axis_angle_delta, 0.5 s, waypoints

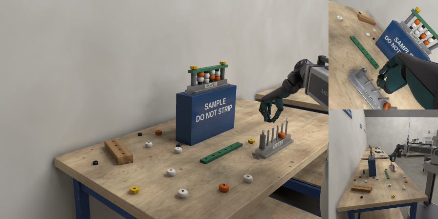R 326 -483 145, 1 0 -100, 100 -9 1, 12, tips 16 33 122, 21 60 122, 4 60 123, -12 56 120, -28 57 107. Base. Camera 209 807 526, 39 -88 -27, -91 -41 0

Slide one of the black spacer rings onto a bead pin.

position: -0.3 -0.1 -0.3; rotation: -0.25 0.95 -0.17 0.4; gripper: 0.1; thumb: 0.1 1.1 -0.4; index: -0.1 -0.7 -0.2; middle: 0.0 -0.4 -0.2; ring: 0.0 0.0 0.0; little: 0.0 0.0 0.0
base: 0.0 0.0 0.0
